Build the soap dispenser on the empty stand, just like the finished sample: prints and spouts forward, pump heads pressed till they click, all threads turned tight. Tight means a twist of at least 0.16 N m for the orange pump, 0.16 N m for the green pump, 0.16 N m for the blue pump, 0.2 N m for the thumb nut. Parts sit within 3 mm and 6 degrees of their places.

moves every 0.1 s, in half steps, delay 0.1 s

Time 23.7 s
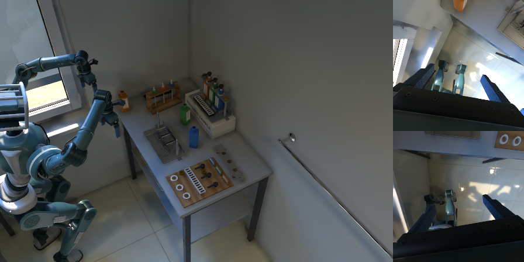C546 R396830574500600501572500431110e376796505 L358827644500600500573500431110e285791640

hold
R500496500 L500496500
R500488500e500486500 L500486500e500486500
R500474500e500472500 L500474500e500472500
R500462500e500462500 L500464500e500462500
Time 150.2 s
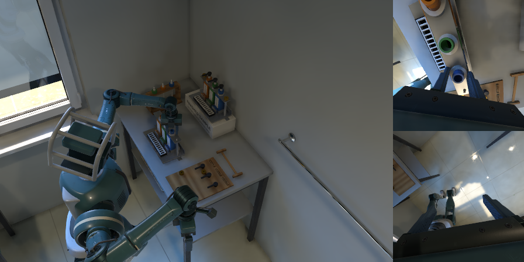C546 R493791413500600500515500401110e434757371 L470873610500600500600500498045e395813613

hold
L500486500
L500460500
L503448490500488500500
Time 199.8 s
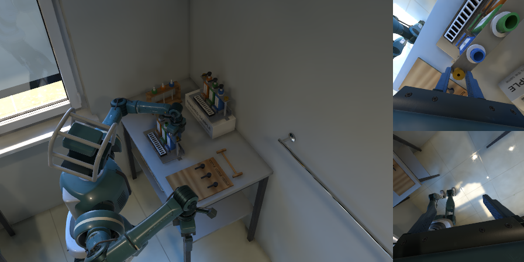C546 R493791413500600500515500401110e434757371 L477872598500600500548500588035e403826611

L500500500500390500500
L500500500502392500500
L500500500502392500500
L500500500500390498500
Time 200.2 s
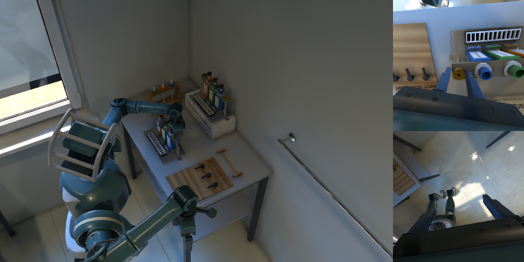C546 R493791413500600500515500401110e434757371 L477872598500600501460499591035e403826611

L500500500500390498500
L500500500500390500500
L500500498500390500500
L500500500500390500500
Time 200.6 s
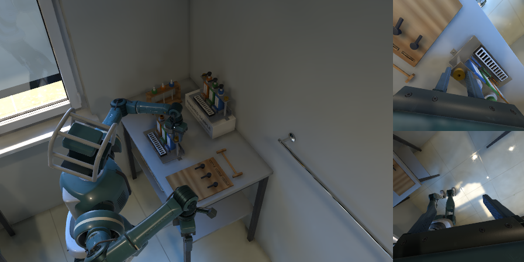C546 R493791413500600500515500401110e434757371 L477872598501600501405500532035e403827611

L500500500500392500500
L500500500500392500500
L500500500500394500500
L500500500500412500500
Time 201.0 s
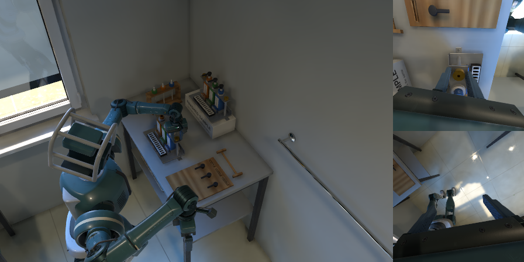C546 R493791413500600500515500401110e434757371 L477872598500600501411501453035e404828611

L500500500500436500479
L500500500500466500500
hold
hold
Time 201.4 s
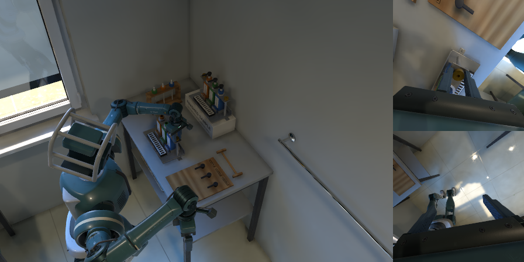C546 R493791413500600500515500401110e434757371 L477872598500600501429501429026e404828610

hold
hold
L500500500500522500500
L500500500500550500500
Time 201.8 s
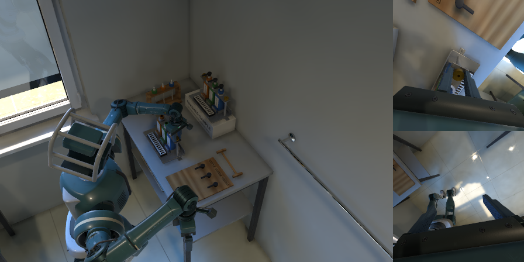C546 R493791413500600500515500401110e434757371 L477872598500600501428501431025e404828610

L500500502500578500500
L500500502500598500500
L500500502500606500500
L502500502500610500500
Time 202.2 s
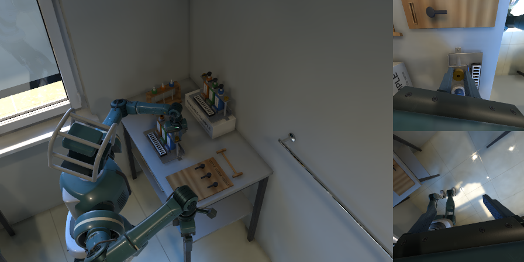C546 R493791413500600501515500401110e434757371 L477872598500600500401501486025e403828611

L502500502500610500500
L502500502500608500500
L502500502500608500500
L504500502500610500500
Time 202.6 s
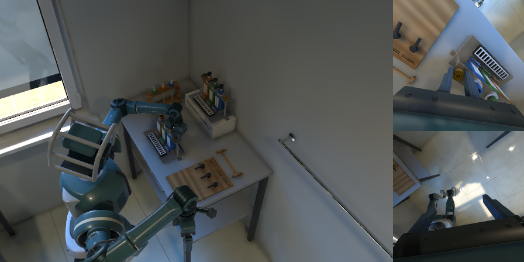C546 R493791413500600500515500401110e434757371 L477872598500600500429500570025e403827611

L504500502500610500500
L504500502500610498500
L504500500500610498500
L506500499500608498500
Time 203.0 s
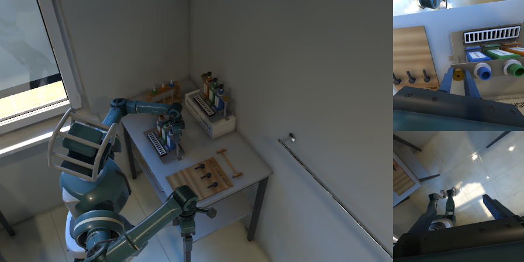C546 R493791413500600500515500401110e434757371 L476872598500600500494500600025e403826611

L506500499500610498500
L506500497500610498500
L504500498500610500500
L504500498498610500500
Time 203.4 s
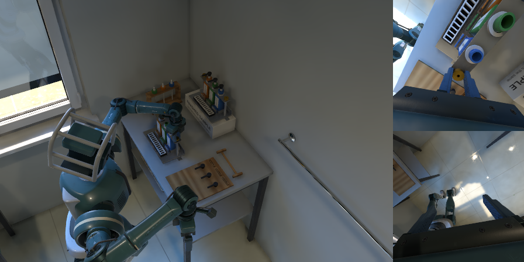C546 R493791413500600500515500401110e434757371 L477872598500600501568499573025e403826611

L504500498498610500500
L504500496498610500500
L504500496498610500500
L502500496498610500500
